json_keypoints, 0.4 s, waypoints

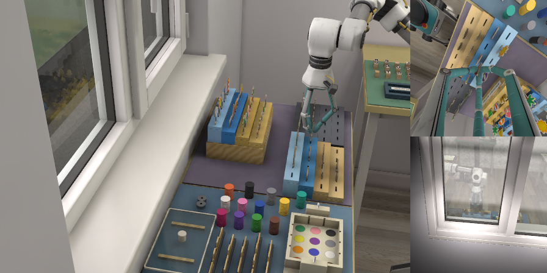R 567 62 124, 0 0 -100, 100 10 0, 0, tips 0 -7 199, 4 4 199, -4 3 199. Base. Camera 453 1395 937, 26 -80 -54, -95 -31 0
{"arm": {"points": [567.1, 62.4, 244.1, 557.0, 61.0, 124.1, 576.9, 62.9, 124.1], "thumb": [0.0, -7.2, 199.2], "index": [4.4, 3.7, 198.9], "middle": [-4.3, 3.4, 199.2]}, "base": [0.0, 0.0, 0.000]}

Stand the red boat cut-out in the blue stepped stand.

{"arm": {"points": [560.6, 118.7, 196.1, 546.0, 117.4, 76.1, 575.7, 120.3, 76.1], "thumb": [0.0, 7.4, 193.9], "index": [-9.6, -8.3, 191.9], "middle": [10.7, -9.5, 191.2]}, "base": [0.1, 0.0, 0.000]}
